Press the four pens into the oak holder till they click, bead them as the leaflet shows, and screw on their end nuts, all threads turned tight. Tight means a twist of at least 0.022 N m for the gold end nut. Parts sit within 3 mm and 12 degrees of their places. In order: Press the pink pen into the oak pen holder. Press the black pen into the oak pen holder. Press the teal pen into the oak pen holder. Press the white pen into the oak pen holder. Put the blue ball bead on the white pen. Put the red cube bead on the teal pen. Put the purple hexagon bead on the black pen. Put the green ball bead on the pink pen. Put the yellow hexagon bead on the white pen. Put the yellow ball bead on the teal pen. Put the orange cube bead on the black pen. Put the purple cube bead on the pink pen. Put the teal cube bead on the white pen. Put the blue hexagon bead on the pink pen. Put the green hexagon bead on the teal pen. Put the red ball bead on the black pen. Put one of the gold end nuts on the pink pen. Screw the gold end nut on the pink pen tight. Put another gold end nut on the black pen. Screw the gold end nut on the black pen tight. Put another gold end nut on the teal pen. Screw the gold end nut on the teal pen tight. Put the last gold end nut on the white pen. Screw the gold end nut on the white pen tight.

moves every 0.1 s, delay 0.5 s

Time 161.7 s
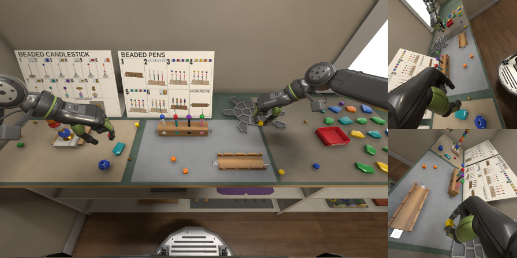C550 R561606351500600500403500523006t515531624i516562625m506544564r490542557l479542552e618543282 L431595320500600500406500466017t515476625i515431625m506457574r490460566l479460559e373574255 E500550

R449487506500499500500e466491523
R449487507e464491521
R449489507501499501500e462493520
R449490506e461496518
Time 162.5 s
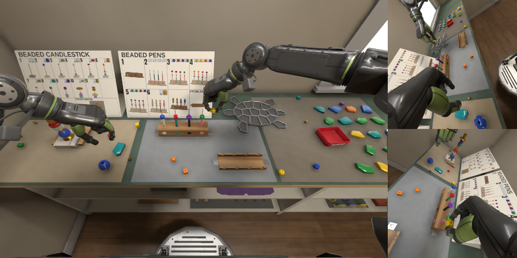C550 R515595358501600500402501521006t515532624i516562625m506544564r490542557l479542552e594535302 L431595320500600500406500466017t515476625i515431625m506457574r490460566l479460559e373574255 E500550

R450497506501499500500e449507506
R456501505e454510502
R466505504e461514501
R482507502e477515501
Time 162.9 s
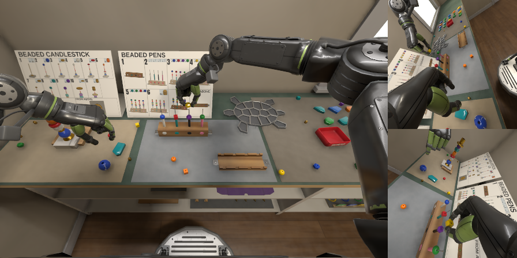C550 R492592361501600499402501519006t515532624i516562625m506544564r490542557l479542552e575533310 L431595320500600500406500466017t515476625i515431625m506457574r490460566l479460559e373574255 E500550

R495507500501500501500e494513501
R502504499e500506501
hold
hold
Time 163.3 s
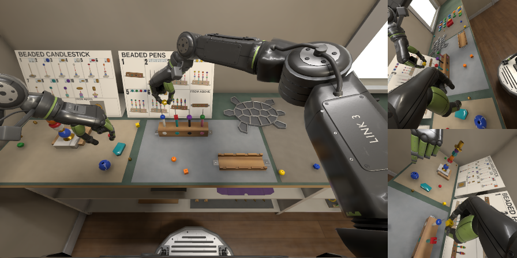C550 R471592364501600500402501518006t515532624i516562625m506544564r490542557l479542552e553536313 L431595320500600500406500466017t515476625i515431625m506457574r490460566l479460559e373574255 E500550

hold
hold
hold
R502499499
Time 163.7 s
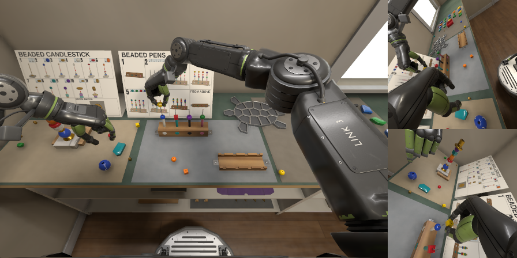C550 R468595364500600500402500518006t515532624i516562625m506544564r490542557l479542552e548541313 L431595320500600500406500466017t515476625i515431625m506457574r490460566l479460559e373574255 E500550

R503499499
hold
hold
hold
R501501497
